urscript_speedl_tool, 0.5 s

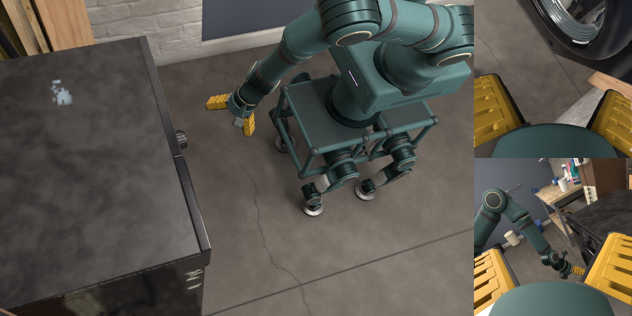R 5 574 942, 3 7 -100, -97 25 -1, 87. L 61 1016 677, -38 93 -3, -84 -33 42, 87. Camera 1714, 7 87 48, 100 -8 0

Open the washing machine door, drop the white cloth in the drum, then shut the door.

halt
